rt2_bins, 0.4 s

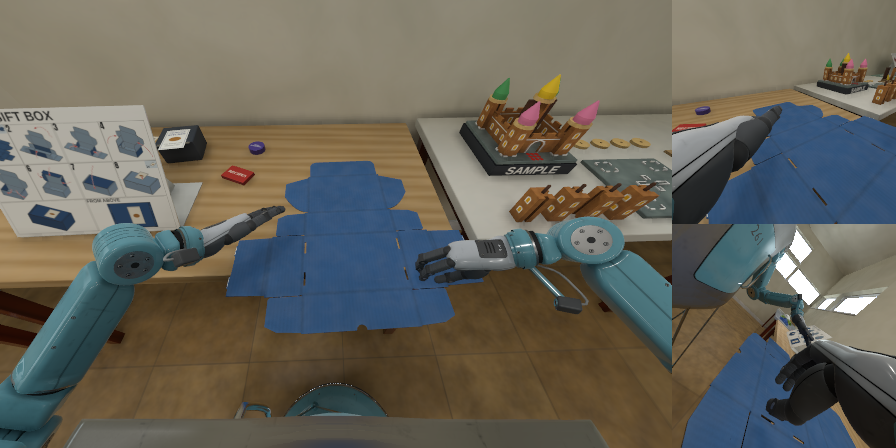R 368 -191 879, 7 39 -92, 8 91 40, 23, tips 16 28 124, 21 66 125, 4 66 125. L 417 132 894, -8 -66 -75, -99 16 -4, 28, tips 56 -104 74, 26 -141 100, 5 -153 102. Base. Head 0 52. Camera 166 0 1301, 62 0 -78, 0 -100 0

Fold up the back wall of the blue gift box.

0 76 151 108 206 123 119 190 128 128 128 128 128 128 128 128 128 151 132 144 58 179 140 181 128 128 128 128 128 128 128 128 128 128 128 128 128 128
